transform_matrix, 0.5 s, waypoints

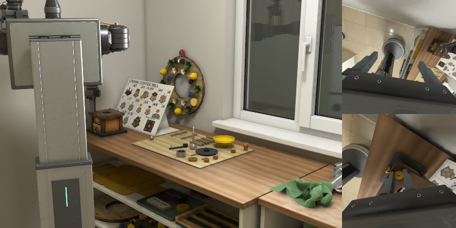R 629 -199 131, 0 0 -100, 91 -41 0, 22. L 399 164 563, 0 0 -100, 47 -88 0, 110. Base. Camera -1807 42 666, 94 -27 -23, -28 -96 -1
right matrix: 0.410 0.912 0.004 0.629 0.912 -0.410 -0.004 -0.199 -0.002 0.005 -1.000 0.131; gripper: 0.022
left matrix: 0.885 0.466 -0.004 0.399 0.466 -0.885 0.002 0.164 -0.003 -0.004 -1.000 0.563; gripper: 0.110
base: 0.000 0.000 0.000

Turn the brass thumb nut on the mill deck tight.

right matrix: 1.000 0.016 0.001 0.628 0.016 -1.000 -0.001 -0.198 0.001 0.001 -1.000 0.131; gripper: 0.016
left matrix: 0.885 0.466 -0.004 0.399 0.466 -0.885 0.002 0.164 -0.002 -0.004 -1.000 0.563
